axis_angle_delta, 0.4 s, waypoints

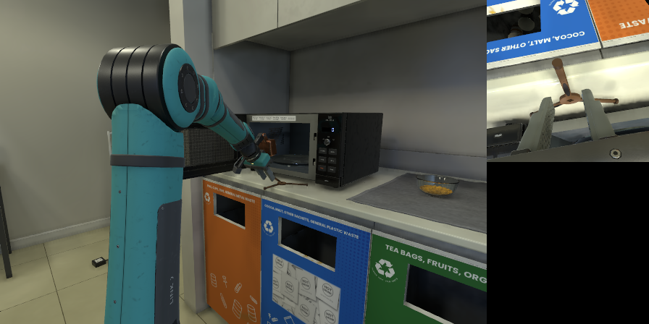R 816 -7 946, 56 -32 -76, 46 89 -3, 34. Base. Camera -183 -248 1187, 93 32 -17, 32 -95 -1

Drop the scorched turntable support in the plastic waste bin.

position: 0.4 -0.6 -2.9; rotation: 0.70 0.36 -0.62 3.2
base: 0.0 0.0 0.0
